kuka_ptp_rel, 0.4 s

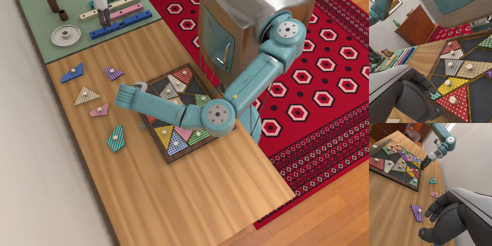R joints 66 78 -55 105 110 -67 -44, 448 -339 182, 0 0 -100, 42 91 0, 25, tips 15 27 124, 21 67 125, 4 66 125. L joints 80 22 -81 76 108 -75 -72, 475 37 88, 1 1 -100, 49 87 1, 25, tips 15 -26 124, 21 -67 125, 4 -67 125. Torso joints 287. Base. Camera 614 622 986, -22 -42 -88, -87 49 -1

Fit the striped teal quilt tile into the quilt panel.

R: PTP_REL {A1 0.01, A2 -0.01, A3 0.01, A4 -0.08, A5 0.05, A6 -0.03, A7 -0.07}
R: GRIP(24.8)
L: PTP_REL {A1 1.28, A2 9.43, A3 -4.29, A4 13.97, A5 -20.23, A6 21.06, A7 49.15}
L: GRIP(25.5)
